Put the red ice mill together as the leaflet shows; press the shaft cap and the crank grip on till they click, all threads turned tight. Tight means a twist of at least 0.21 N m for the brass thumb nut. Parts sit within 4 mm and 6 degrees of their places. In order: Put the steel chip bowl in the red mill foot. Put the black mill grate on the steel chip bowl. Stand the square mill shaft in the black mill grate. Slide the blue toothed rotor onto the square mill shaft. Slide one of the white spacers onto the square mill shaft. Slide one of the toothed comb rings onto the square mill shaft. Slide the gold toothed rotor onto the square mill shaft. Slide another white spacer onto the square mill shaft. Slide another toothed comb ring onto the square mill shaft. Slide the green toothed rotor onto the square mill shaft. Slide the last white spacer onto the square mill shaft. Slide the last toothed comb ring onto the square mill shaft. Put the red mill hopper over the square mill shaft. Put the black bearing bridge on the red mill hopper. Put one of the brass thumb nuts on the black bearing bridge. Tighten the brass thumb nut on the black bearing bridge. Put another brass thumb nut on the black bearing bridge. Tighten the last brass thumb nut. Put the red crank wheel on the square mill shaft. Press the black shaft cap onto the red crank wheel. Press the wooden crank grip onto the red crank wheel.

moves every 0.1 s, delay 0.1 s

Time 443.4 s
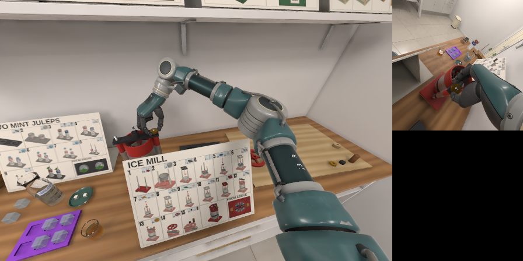C538 R454575352501600501412501452021t516529624i524564625m506566625r490540561l479540555e538545325 E486537

R499498499500553501500r500501497l500501498
R499498499501551501500e528474488
R499498499501549501500
R499498499501548500500t500518494r499501499l500501498
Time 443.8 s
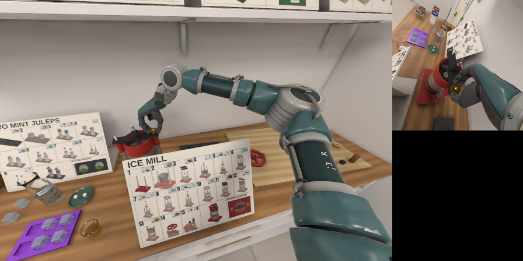C538 R454575352501600501403501522021t516529624i524564625m506565625r490541558l479541552e553536321 E486537

R499498500501548500500e494464488
R499499499501548500500
R499499499501550500500i498492498r500501499
R499499499500551500500t499513497i499495499m500492497e465472492
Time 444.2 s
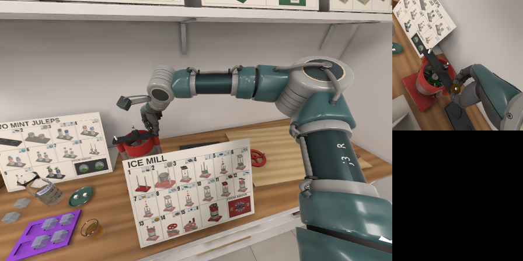C538 R454574352501600501438500578021t516529624i524564625m506565625r490542557l478542551e552522317 E486537

R499499499500552500500r500501499
R500499499500552500500
R500499499500552500500e450488493
R500499499501552500500
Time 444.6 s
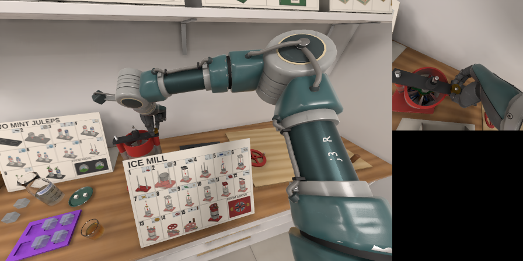C538 R454574352500600500506500600021t515528624i524564625m506565625r490543556l478542551e536513314 E486537

R499499498501552499500
R500500498500548499500e454506496
R500500498500536500500
R500499498500522500500t500514496
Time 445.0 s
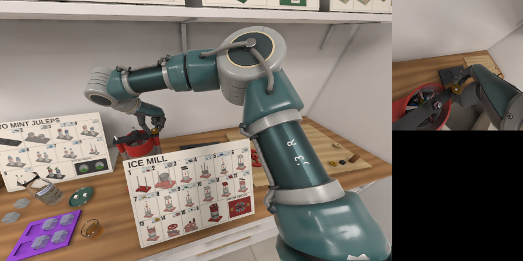C538 R455574352500600501569499572021t515528624i524564625m506565625r490543556l478542551e517512311 E486537

R500499498500510500500
hold
hold
Rt500509498i499497499m500494498
R500499498500497500500t500502500i500499500m500499500
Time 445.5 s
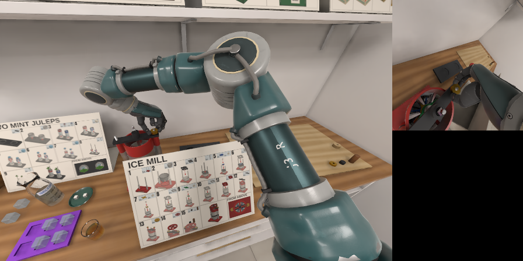C538 R454574352500600501578499562021t515528624i524564625m506565625r490543556l478542551e512514310 E486537

R500499498500491500500t500499500i500501500m500501500
R500499498500483500500t500499500i500501500m500501500
R500500499500470500500t499498500i500502500m500502500e525494502
R500500499500457500500t499498500i500502500m500502500
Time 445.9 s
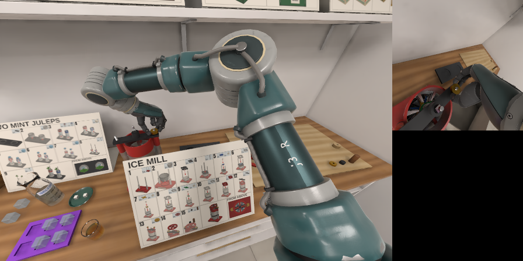C538 R454574352500600501570499571025t515527625i524566625m506567626r490543556l478542551e515513311 E486537

R500499499500450500500t500495500i500504500m500504500r500499502l500499501
R500498499500448500500r500497503l501498505e549504506
R500499499500448500500t500498500i500503500r500498506l500499504
R500499499500448500500r500499504l501498504e548516507
